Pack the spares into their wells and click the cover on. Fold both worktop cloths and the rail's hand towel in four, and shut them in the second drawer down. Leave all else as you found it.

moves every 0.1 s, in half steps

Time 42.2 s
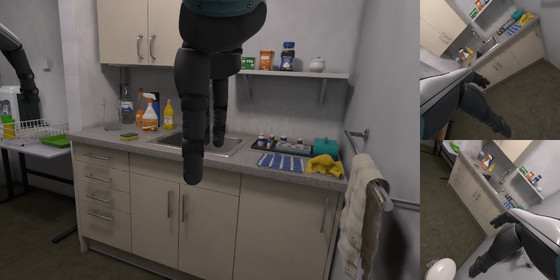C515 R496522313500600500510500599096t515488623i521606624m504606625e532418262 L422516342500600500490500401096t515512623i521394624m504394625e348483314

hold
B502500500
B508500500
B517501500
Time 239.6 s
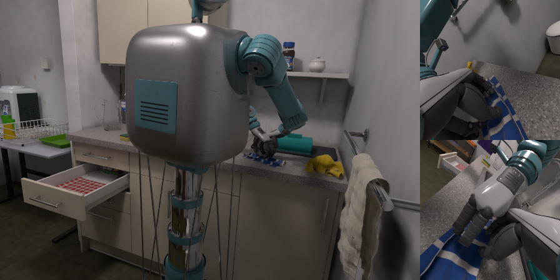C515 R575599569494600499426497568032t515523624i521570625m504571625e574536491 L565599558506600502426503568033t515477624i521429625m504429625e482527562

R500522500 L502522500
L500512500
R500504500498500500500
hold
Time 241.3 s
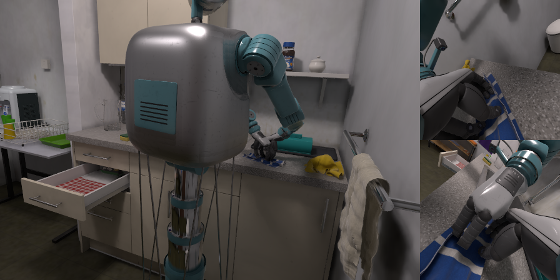C515 R575603569494600498426497568032t515523624i521570625m504570625e573535493 L565603558506600502426503567028t515474624i521432625m504431625e485527557

Lt501490498
Lt501497500i500503500
R500506498m500501500 Lt500501501m500501500
Rt500501501 Lt500503501i500499501
Lt500502501m500501501
Rt500505500i500496500m501495500 Lt501493498i500505499m500505499
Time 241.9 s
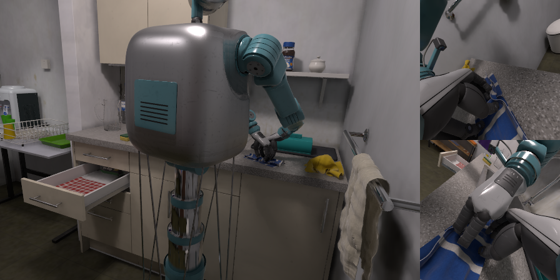C515 R575603569494600498426497568032t515523625i521570625m504570625e573535493 L565603558506600502426503567015t516466623i521438624m504435625e485528557

Rt500507500 L500506500t503477491i499516495m501510497
Ri500496500m500494499 Lt505463480i499525488m501515494
R500506498t500506500i500496500m500495500 L500506502t505467480i499524488m501513494
Rt500505499i500496500m500495500 Li499525488m500510496
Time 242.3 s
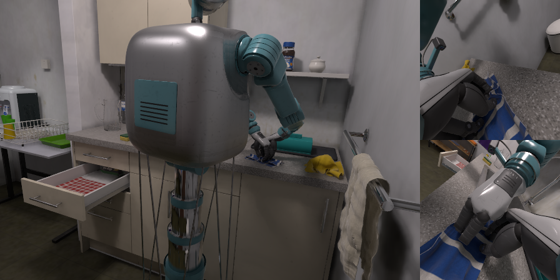C515 R575603569494600498426497568020t515529625i521565625m504563625e573535493 L565604558506600502426503568000t516457620i521443623m505445622e485528557

Rt500506499i500496500m500495500 Lt505468480i499525487m500510496
Rt500505500i500495500m500495500 Lt505467479i498527486m500510496
Rm500495500 Lt505466479i498528486m500510496
Rt500503500i500495500m500495500 L498506500t505465479m500511495
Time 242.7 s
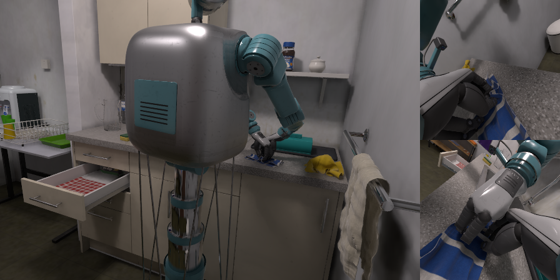C515 R574603569494600498426497568009t515535625i521560625m504557625e573535493 L566603558506600502426504567000t517457621i521443624m505447622e486528557

Rt500505500i500495500m500495500 Lt505465478i498529485
Ri500495500m500495500 Lt505464477i498530484m501511495
R502508498t500506500i500494500m500495500 Lt505463477
Rt499500500i500493500m500495500
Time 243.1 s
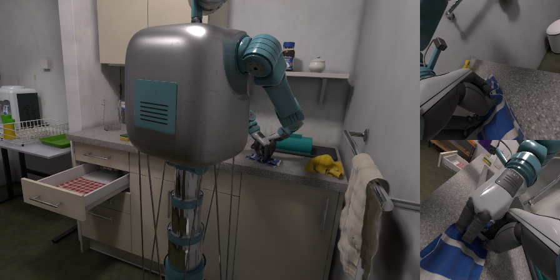C515 R574603569494600498426497568002t516537625i521556626m504552626e573535493 L565603558506600502426504568000t516457621i521443625m504448623e485528557

R502508500i500492498m500494499 Li498531483m501511494
Rt500504499i500494498m500499499 Lt505462476m501512494
R504508497t501522493i499487495m500495497 Lm500512493
R504506497t504539481i497477488m501489493 L498506498
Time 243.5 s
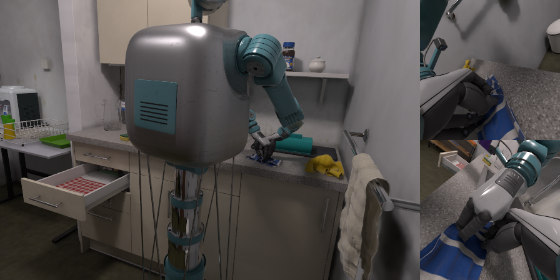C515 R574603569494600498426497568000t516537625i522552626m504550626e573535493 L566603559507600502426504567000t518457622i522443625m508447624e485528557

Rt507550468i496468480m502483489 L498508498t504461475
Ri495467480
R502506498 Lm497513493
Rm502485491
hold
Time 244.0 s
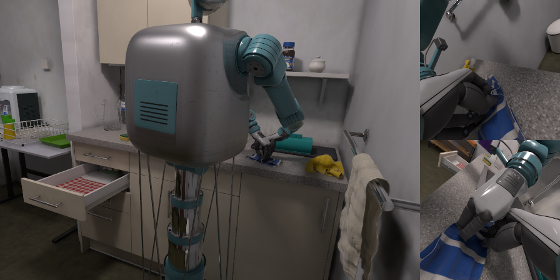C515 R574603569494600498426497568000t517539625i522553626m504548625e573536493 L566603558506600502426504567000t519457622i522443625m508447624e485528557

Rt506549469i496466480m502485491 Li497532482
R502508500 L498506498
Rt506549468m502484490
Ri495465479 L498508500
R502506500 Lt504461474m497513492
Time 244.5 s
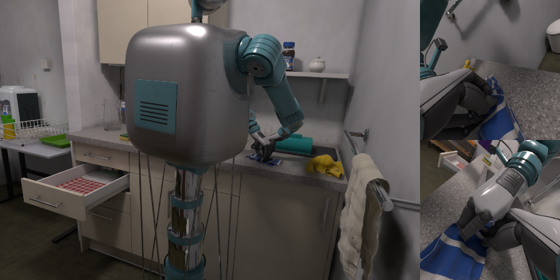C515 R574603569494600498426497568000t517540625i522553626m504548625e573535493 L566603558506600502426504567000t518457622i522443625m508447624e485528557

hold
hold
R502506498i495465479 L498508500m501512493
hold
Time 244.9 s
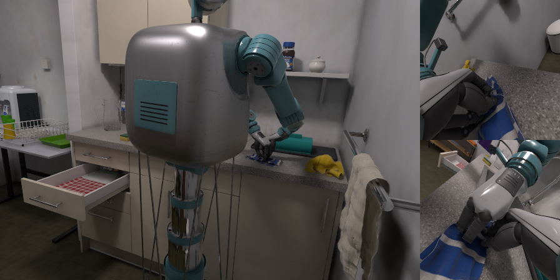C515 R574603569494600498426497568000t517540625i522553626m504548625e573535493 L566603558506600502426504568000t518457622i521443625m506449623e485528557

hold
hold
R504494499 L498494500t504460474i497532482
R504480499500498500500 L498480500500498502500
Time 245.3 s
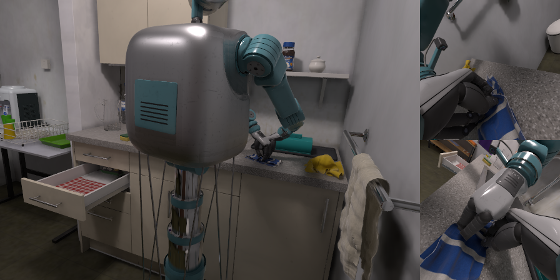C515 R574602568494600498426497567000t517540625i522553626m504547624e573536493 L566602559506600502426503567000t519457622i522443625m508449624e485528558

R502466500500496500500 L500466498500496502500
R500458500502496500500 L498460498500494500500
R502456500502496498500 L498456498500494500500
R502456500500496498500 L498456498
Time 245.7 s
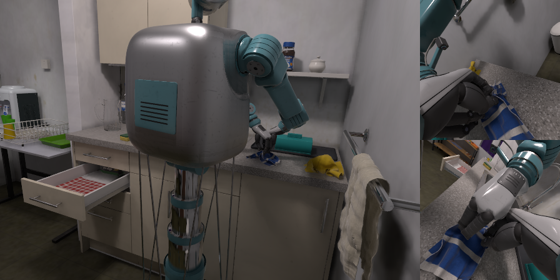C515 R574593568495600498424497565000t517540625i522553626m504547624e575536490 L565593558506600503424503565000t519457622i522443626m508449624e480525565

R502456500500496500500 L497458496500496500500
R502456500500494500500 L497458496500494500500
R500456498500494500500 L497456496
R500456498500496500500 L497456496500496502500e491472522
